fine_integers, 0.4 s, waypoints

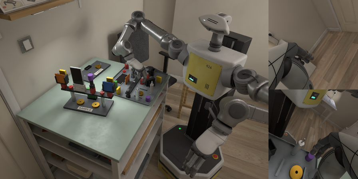R 349 -317 138, 0 -1 -100, -27 96 -1, 62, tips 12 12 134, 26 90 135, 6 90 136, -11 44 71. L 603 339 233, 0 0 -100, -100 0 0, 104, tips 9 10 133, 25 -112 135, 6 -113 135, -11 -113 131. Base. Camera 1037 517 872, -49 -63 -61, -79 61 0
34878,-31665,13834,4210,-31104,179,6215,1226,1180,13365,2553,9048,13548,629,8981,13559,-1073,4380,7086,60331,33904,23302,22211,-22205,-40,10370,877,993,13309,2488,-11241,13486,650,-11262,13530,-1132,-11320,13130,0,0,0

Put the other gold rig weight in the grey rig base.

34362,-30351,13780,2688,-31279,19,6194,1244,1166,13379,2603,9124,13545,625,9073,13556,-1076,4396,7067,60351,33893,23297,22220,-22210,-53,10370,877,993,13309,2488,-11241,13486,650,-11262,13530,-1132,-11320,13130,-23,-22,-3
